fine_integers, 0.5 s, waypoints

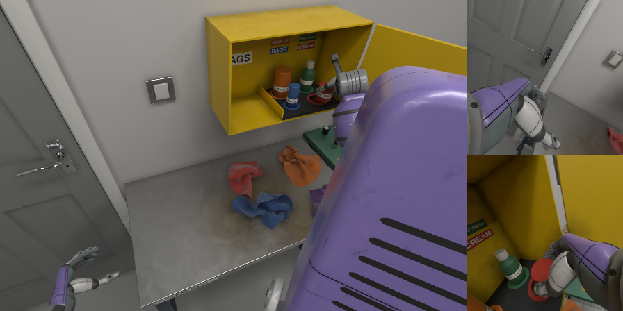R 695 -498 385, 75 8 -65, 10 -100 -1, 48, tips 15 15 124, 21 78 125, 4 79 126, -12 74 122. L 450 316 172, 43 -75 -50, -87 -50 0, 80, tips 15 1 125, 21 -94 125, 4 -94 125, -13 -95 122. Base. Camera 89 118 824, 65 -28 -70, -38 -92 2
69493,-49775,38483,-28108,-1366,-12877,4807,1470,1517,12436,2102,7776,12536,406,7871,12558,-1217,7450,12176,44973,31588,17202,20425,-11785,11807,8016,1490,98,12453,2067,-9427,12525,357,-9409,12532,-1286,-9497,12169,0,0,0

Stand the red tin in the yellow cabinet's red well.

72282,-49956,37110,-28124,-1376,-12980,3308,1670,3717,12036,2101,6463,12336,426,6970,12309,-1255,7174,12101,44971,31613,17222,20418,-11785,11809,8056,1505,144,12428,2070,-9430,12523,360,-9424,12533,-1284,-9513,12168,5,1,0
